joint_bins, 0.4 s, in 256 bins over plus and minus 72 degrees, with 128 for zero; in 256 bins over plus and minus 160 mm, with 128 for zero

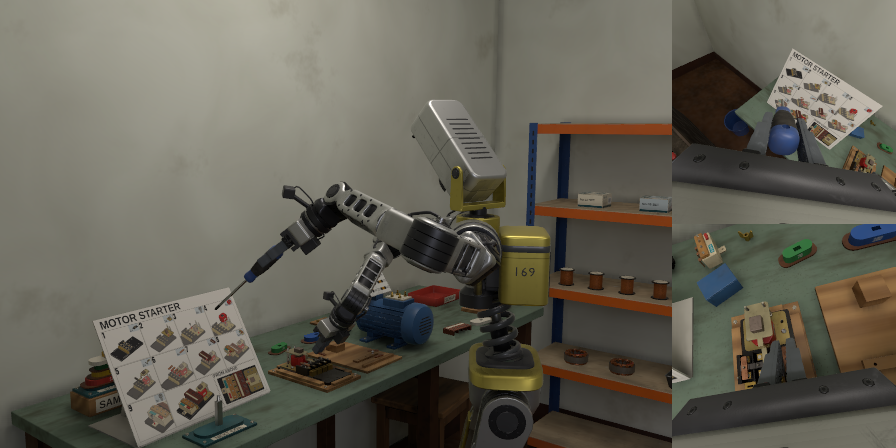R joints 75 35 -110 108 -149 84 119, 475 -193 71, 55 -33 -77, -51 -86 0, 8. L joints 139 72 -117 125 -109 67 57, 483 290 424, 79 0 -61, 0 -100 0, 32. Torso joints 470. Base. Camera 59 1747 717, 18 -97 -14, -98 -18 0

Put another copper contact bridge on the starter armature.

125 127 127 125 126 126 129 0 128 128 128 128 128 128 128 53 128 128 128 128
